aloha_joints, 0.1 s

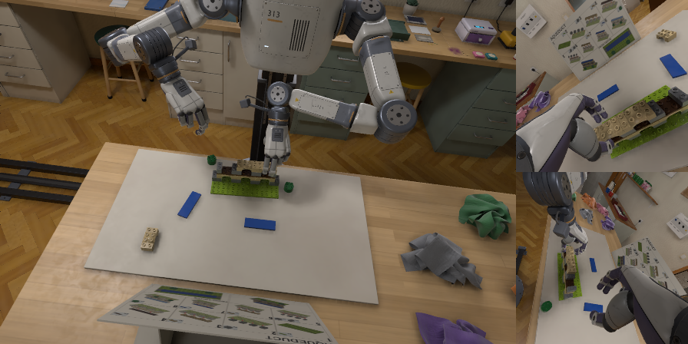R joints 22 61 -10 132 83 -81 -6, 407 -231 245, 0 1 -100, 58 81 1, 40, tips 15 19 124, 24 74 125, 6 74 125, -10 40 66, -22 39 59. L joints 68 18 -99 124 29 -102 111, 403 -6 106, 1 -2 -100, -99 -11 -1, 39, tips 14 -17 124, 25 -72 125, 6 -71 125, -10 -42 57, -21 -39 54. Torso joints 760. Base. Camera 1040 -44 851, -63 1 -78, -9 99 9
[1.191, 0.316, -1.733, 2.161, 0.498, -1.785, 1.936, 0.41, 0.014, -0.017, 0.124, 0.025, -0.072, 0.125, 0.006, -0.071, 0.125, -0.010, -0.042, 0.057, -0.021, -0.039, 0.054, 0.377, 1.073, -0.169, 2.308, 1.444, -1.407, -0.109, 0.42, 0.015, 0.019, 0.124, 0.024, 0.074, 0.125, 0.006, 0.074, 0.125, -0.010, 0.040, 0.066, -0.022, 0.039, 0.059, 0.760, 0.000, 0.000, 0.000]

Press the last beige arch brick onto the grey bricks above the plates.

[1.218, 0.314, -1.695, 2.187, 0.542, -1.818, 1.926, 0.44, 0.015, -0.018, 0.124, 0.023, -0.075, 0.126, 0.006, -0.075, 0.125, -0.010, -0.040, 0.062, -0.021, -0.039, 0.057, 0.377, 1.073, -0.169, 2.308, 1.444, -1.407, -0.109, 0.42, 0.015, 0.019, 0.124, 0.023, 0.074, 0.125, 0.006, 0.074, 0.125, -0.010, 0.040, 0.066, -0.021, 0.039, 0.059, 0.760, 0.000, 0.000, 0.000]
